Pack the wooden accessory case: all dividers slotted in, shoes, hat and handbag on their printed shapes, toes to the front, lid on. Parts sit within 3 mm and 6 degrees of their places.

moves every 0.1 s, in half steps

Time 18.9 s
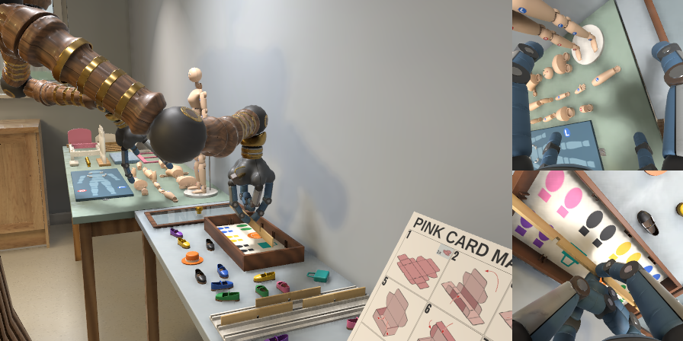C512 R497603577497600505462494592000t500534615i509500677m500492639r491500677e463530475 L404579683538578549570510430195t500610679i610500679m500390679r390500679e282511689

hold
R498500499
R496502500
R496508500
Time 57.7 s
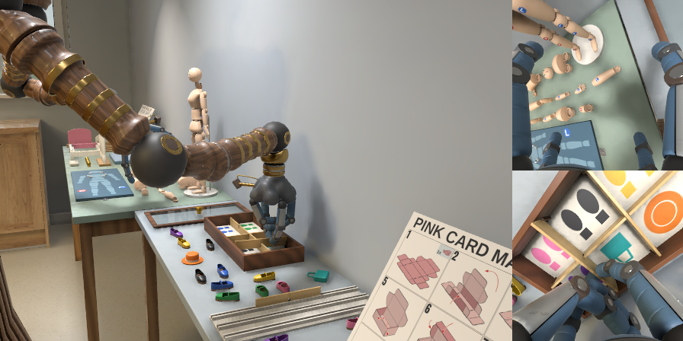C512 R512613563498600500592502539000t500534614i509500677m500492639r491500677e453543478 L404579683538578549570510430195t500610679i610500679m500390679r390500679e282511689

R497506498
R497506498
R497508498
R497508498
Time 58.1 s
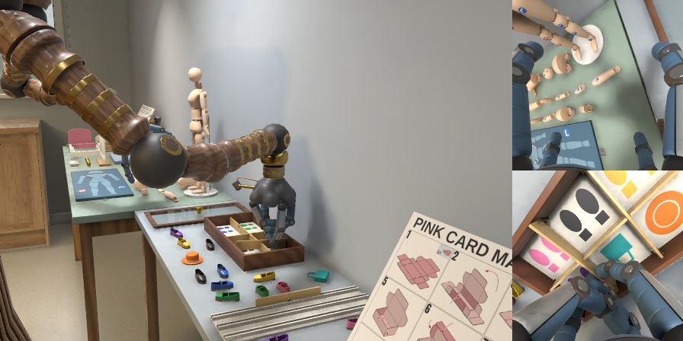C512 R512615563498600499592502539000t500534614i509501677m500492640r491500677e453543478 L404579683538578549570510430195t500610679i610500679m500390679r390500679e282511689

R498510496
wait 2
R498506499
hold
Rt500500508i507500501r493500501
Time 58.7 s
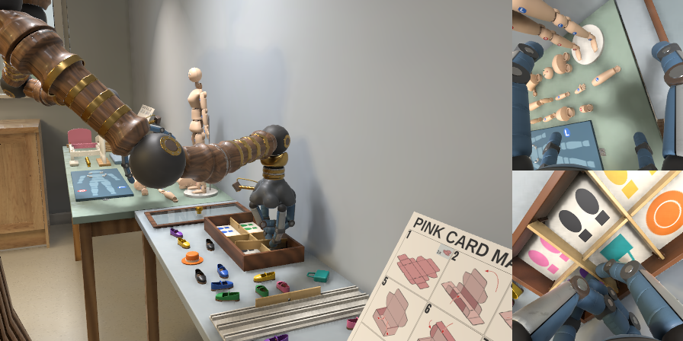C512 R512615563498600499592502539000t500534614i509500677m500492639r491500677e453543478 L404579683538578549570510430195t500610679i610500679m500390679r390500679e282511689

hold
Ri507500501r493501501
Rt500499505i506500500r495500500
Ri501500501r499500501
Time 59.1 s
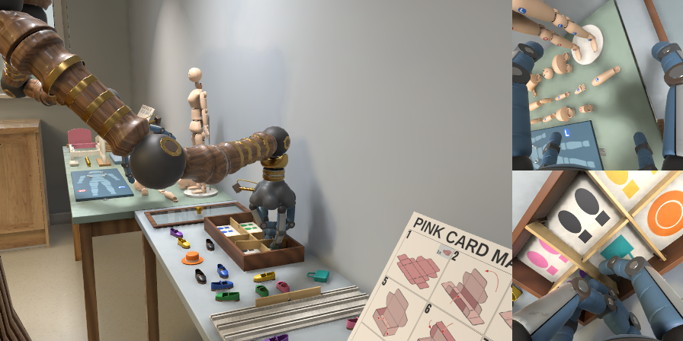C512 R512616563498600499592502539000t500535615i516500677m500492640r484500677e452543478 L404579683538578549570510430195t500610679i610500679m500390679r390500679e282511689

Ri499500501r501500501
R499498497t500499506i497500501
Rt500500507
hold
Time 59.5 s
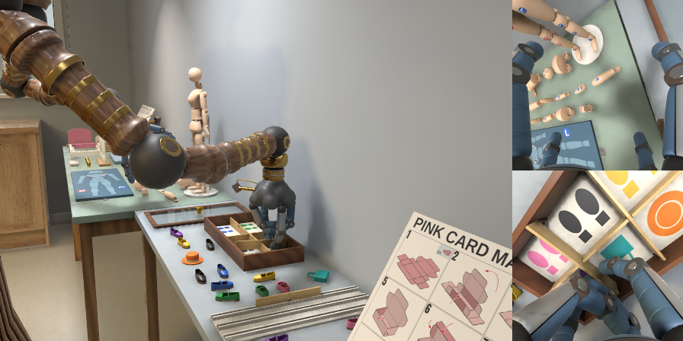C512 R512616563498600499592502539000t500535614i515500678m500492639r485500678e452543478 L404579683538578549570510430195t500610679i610500679m500390679r390500679e282511689

hold
R499488497e510490499
R497478498i500500501
R493472496t500499506
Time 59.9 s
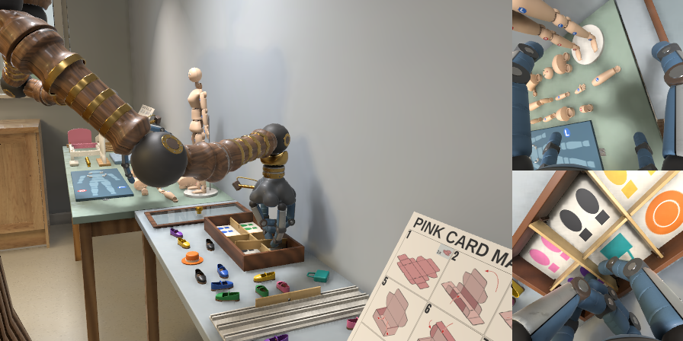C512 R512615563498600499592502539000t500535615i514500678m500492640r485500678e453542477 L404579683538578549570510430195t500610679i610500679m500390679r390500679e282511689

R488470493t500499505
R475478487
R460490481500500500500t500499506
R452496478t500500507
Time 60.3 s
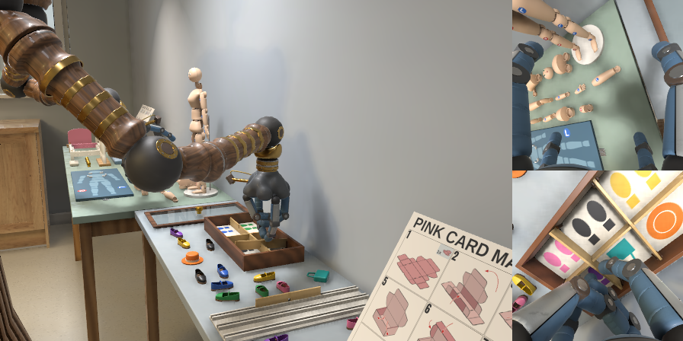C512 R507610561499600500592501539000t500534614i515500679m500492639r485500678e450545473 L404579683538578549570510430195t500610679i610500679m500390679r390500679e282511689

R451498477501500498500e473522472
R451500477
R454502479
R467508485
